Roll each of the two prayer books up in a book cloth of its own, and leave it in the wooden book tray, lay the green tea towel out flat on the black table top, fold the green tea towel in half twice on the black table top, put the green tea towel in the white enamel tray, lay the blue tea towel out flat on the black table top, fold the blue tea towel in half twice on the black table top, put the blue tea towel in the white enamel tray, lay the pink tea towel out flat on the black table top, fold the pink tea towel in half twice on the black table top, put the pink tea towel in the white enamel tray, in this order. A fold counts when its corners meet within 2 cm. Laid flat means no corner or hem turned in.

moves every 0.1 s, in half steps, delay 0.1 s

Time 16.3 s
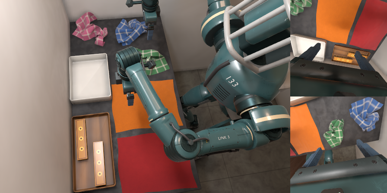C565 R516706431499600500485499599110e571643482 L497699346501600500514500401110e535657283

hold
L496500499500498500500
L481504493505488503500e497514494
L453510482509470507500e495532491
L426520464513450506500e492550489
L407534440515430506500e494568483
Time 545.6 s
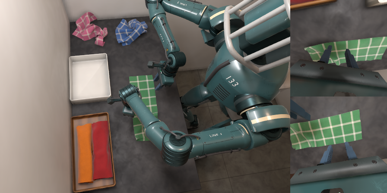C565 R528744374470595496486500599039e520680445 L502753346510599504518494598043e533668286

R508522471499500506500 L501514522497480506500
R508522471 L503512520497480505500
R506520473501500504500 L502512518497482505500
R507518475501500504500e489512463 L500512518497484505500
R507516475499500504500e491508465 L502510516497486505500
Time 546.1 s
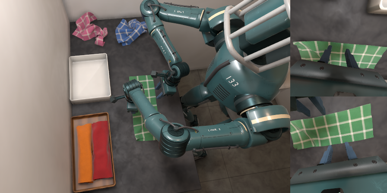C565 R530750366466594496487500599039e517685434 L503756352504600502500498600043e532668292

R505516477499500504500 L502510514499486504500
R506514483 L502508512499488504500
R504510485500500502500 L501508510498490502500
R502508488 L501506510498492502500
R503506494 L501504506500494502500
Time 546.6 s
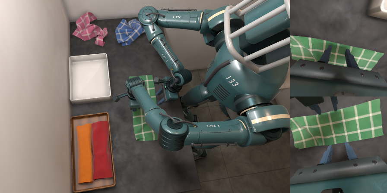C565 R532753361463593495487500599039e516688427 L503759356501600500488500599043e531668296

R502502498
hold
hold
L500504500
L500508498500502500500
L500512498
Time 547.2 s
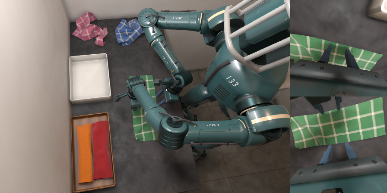C565 R532754361463593495487500599039e516689427 L503760356500600500487500599043e531669296

L499514496498504500500
L500514498e499504508
L500514498500502500500e499504506
L498512498502502500500
L500510498
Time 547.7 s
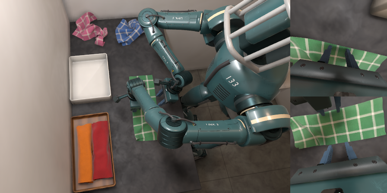C565 R532753361463593495487500599039e516688427 L503763355500600500489500599043e531671296

hold
hold
L500500500
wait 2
L500502500
L500506500
L500508500
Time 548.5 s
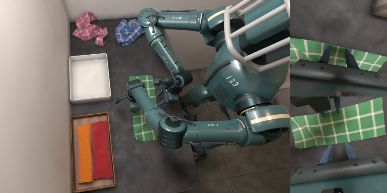C565 R532754361463593495487500599039e516689427 L503765355500600500490500599043e531671296

L500508500
L500508500
L500508500
hold
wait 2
L500508500500500500496
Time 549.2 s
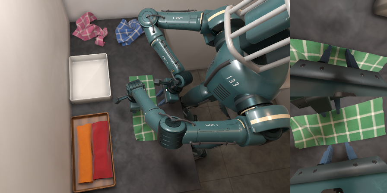C565 R532754361463593495487500599039e516689427 L503765355500600500490500599043e531672297

hold
hold
L500506498
L500506498500500500494
hold
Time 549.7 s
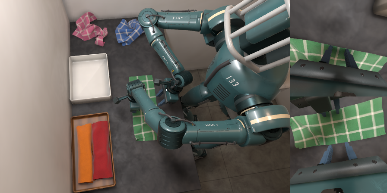C565 R532754361463593495487500599039e516689427 L503765355500600500490500599034e531672297

hold
L500508500
L500508500498500500494
hold
L502506498500500500500
hold
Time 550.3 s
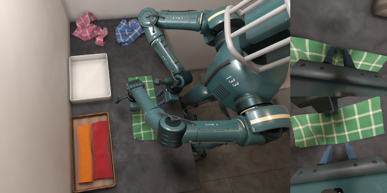C565 R532754361463593495487500599039e516689427 L503765355500600500490500599028e531672297

L502508498500500500495
hold
hold
hold
L500506498500500500494
hold
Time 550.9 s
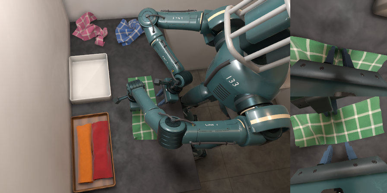C565 R532754361463593495487500599039e516689427 L503765355500600500490500599018e531672297

hold
L502508500
L502508500500500500494
hold
L500508498
hold
L500506498498500498494
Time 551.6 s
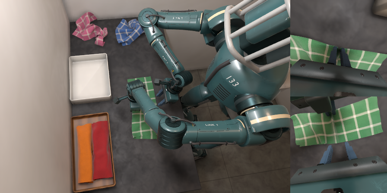C565 R532754361463593495487500599039e516689427 L503765355500600500490500599009e531672297

L500506498498500498494
L502508500500500500500
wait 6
L502506498
hold
hold
L502508498
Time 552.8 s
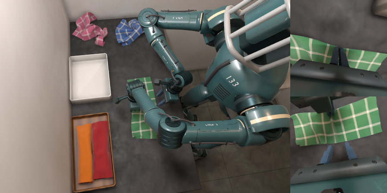C565 R532754361463593495487500599039e516689427 L503765355500600500490500600004e531672297

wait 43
L502504498
L502502498
L500498500500500500495
L500494500
L500490500
L500486500500500498500
L500484500499500496500
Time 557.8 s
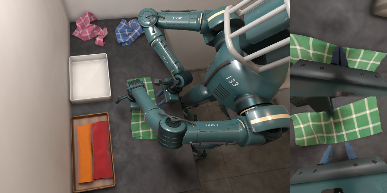C565 R532754361463593495487500599039e516688427 L503763355500600500490500600002e531671296

L500484500499500496500
L502482500501500496500
L502482500501500496500
L500482500501500494500
L500482500501498494500
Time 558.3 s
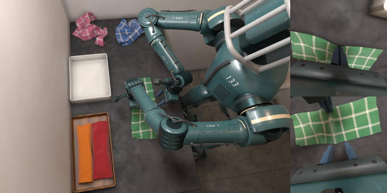C565 R532754361463593495487500599039e516688427 L503759355505600501490500600002e531669295

L500484498499498494500
L500486498499500496500
L500490500
L500492500502500498500
hold
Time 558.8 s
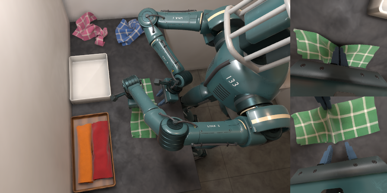C565 R532754361463593495487500599039e516688427 L503755355508600501490500599002e532668294

L500500500500500498500
hold
hold
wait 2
R497500496498502502500
R493500495498502502496
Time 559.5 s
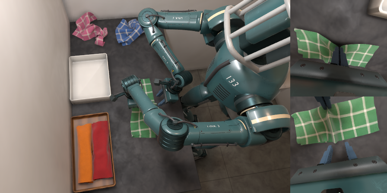C565 R532754361463593495487500599039e516689427 L503755355509600501490500599002e531668295

R491500493498502502500
R489498493498502500497
R489498491498502500500
R489500493498502502500
R489500493498502502500
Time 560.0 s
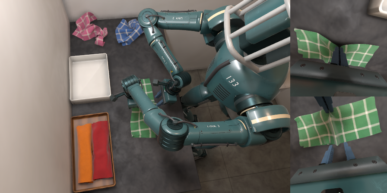C565 R529753358461592494489502599033e516689427 L503755355509600501490500599002e531668295

R489500495
R492502497
R492504499500500500497
R494510499
R494512499
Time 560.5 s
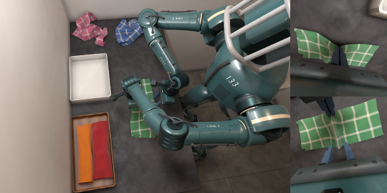C565 R527754358461592494490502599030e516689427 L503755355509600501490500599002e531668295

R494514499
R494516499
R494516501
R496514501
R496512499
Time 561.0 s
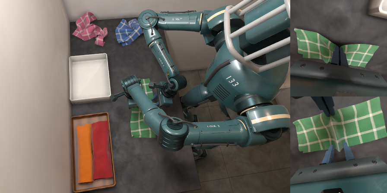C565 R525758358461592494490502599030e517691427 L503755355509600501490500599002e531668295

R498510498
hold
hold
hold
R500500500500500500497
hold
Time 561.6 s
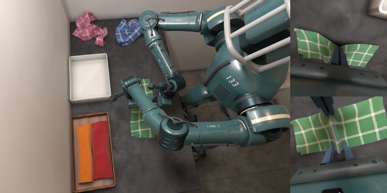C565 R525760357461592494490502599027e517692427 L503755355509600501490500599002e531668295

R500500500500500500495
hold
hold
hold
R500500500500500500493
R500500500500500500494
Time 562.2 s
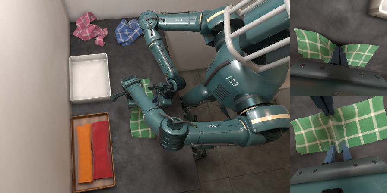C565 R525760357461592494490502599015e517692427 L503755355509600501490500599002e531668295

hold
hold
R500500500500500500494
hold
hold
hold
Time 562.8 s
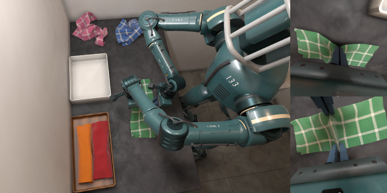C565 R525760357461592494490502599010e517692427 L503755355509600501490500599002e531668295

R500500500500500500497
hold
hold
hold
R500500500500500500495
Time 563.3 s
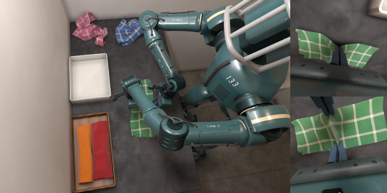C565 R525760357461592494490502599005e517692427 L503755355509600501490500599002e531668295

hold
hold
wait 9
R500494500502498500500 L500496500500498500500
R500488502506496499500 L500492500502496500500
R500484502e495480493 L500488500502496498500
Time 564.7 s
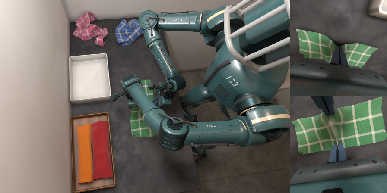C565 R525758358461592496488500599003e516691427 L503754355509600502488499599002e532668294

R502482500502498498500 L500488500501498496500
R502478500501498496500 L500486500501498496500
R500476502503498495500 L500486500502498498500
R500474502503498495500 L500484500504498497500
R500474502 L500482500
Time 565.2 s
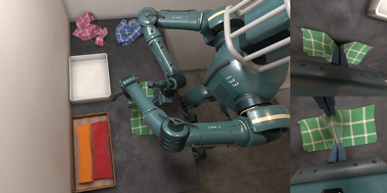C565 R525752358464593497486498599003e516686427 L503750355512599504486498599002e532667293

R500474502501500496500 L500480500501498496500
R502474502503498495500 L500482500501498496500
R502476502 L500482500
R502478500502500498500 L500480500502500498500
R500478500502500498500 L500480502504500497500
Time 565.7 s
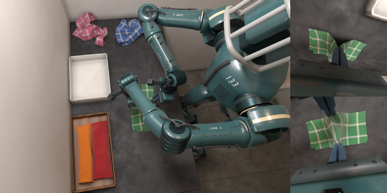C565 R526745358467595498485497599003e515682427 L503744355515599506485497599002e532665291

R498476502504500497500 L500480502
R500476502 L500480502502500498500
R500476502 L500478502
R501474504502500500500 L500476502502500498500
R501472504 L501474504
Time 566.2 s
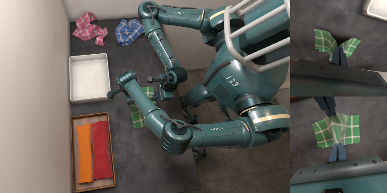C565 R526739359468595500485495599003e515678428 L503739356516598507485495599002e533663290

R501474504502500498500e498478502 L501474504502500498500
R499474504502500498500 L501474504502500498500
R499472504 L501474504
R501472506502500498500 L501474506502500500500
R501474506504500497500 L501476506502500498500
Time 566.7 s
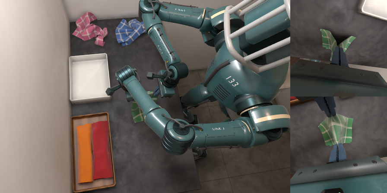C565 R526731360470595501485494599003e515673429 L503732357517598509485494599002e533660290

R499476506 L501478506502500498500
R499476504502500500500 L499478506504500499500
R501476508 L499478506
R501480508502502500500 L501480506502500498500
R499482508504502499500 L501482508502500498500
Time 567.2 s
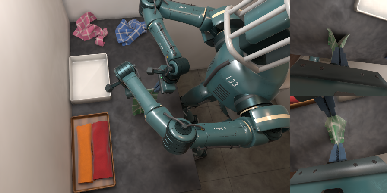C565 R526725362471596503486493599003e516670430 L503726358519598511485492599002e534658291

R497484506504500499500 L499484510502500500500
R499486508 L499486508502500500500
R499490510502500500500 L499490508502500500500
R499492510504500499500 L499492508504500499500
R499494510504500499500 L500494512504500501500
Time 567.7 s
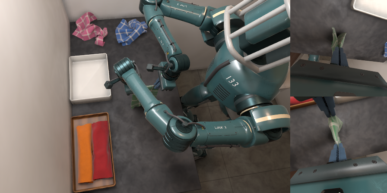C565 R526721364471596506485490598003e516668431 L503723361519597513485490598002e534657291

R498496512504500499500 L500496514504500501500
R498496518504500499500 L499498520504500501500
R497496525506500501500 L497498525504500499500
R496496529506500501500 L496498529506500499500
R496498533506500499500 L496496531506500501500
